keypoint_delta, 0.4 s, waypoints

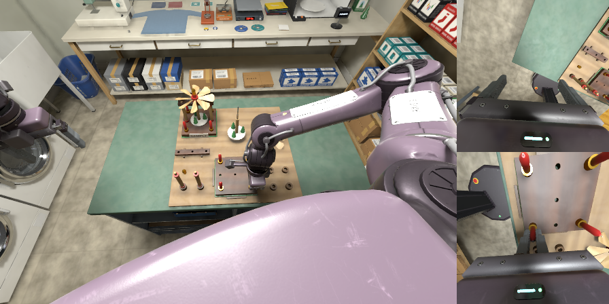R 91 645 256, 0 100 0, -4 0 100, 12. L -457 411 254, 0 100 0, 92 0 39, 110. Base. Head -23 59. Camera 733, 0 85 52, 100 0 0

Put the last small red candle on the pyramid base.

R500505499502500473500500529 L500500500 B500500500 E501500
